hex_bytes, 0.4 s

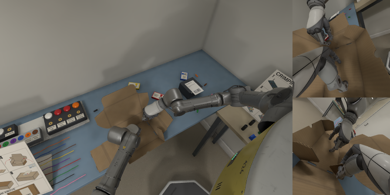R 25 869 512, -19 97 14, -92 -13 -36, 0, tips 19 44 122, 19 57 123, 7 48 68, -11 46 60. L -53 908 399, -4 100 -4, -53 -5 -85, 42, tips 12 -10 131, 16 -91 133, 6 -47 80, -11 -44 71. Base. Camera 927, 1 79 61, 100 -2 0

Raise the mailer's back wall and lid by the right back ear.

8B38058727CB74384AFFF8008008008008008008008008008008008008018207498008008008258008008008017F87F3800800800800800800800800800
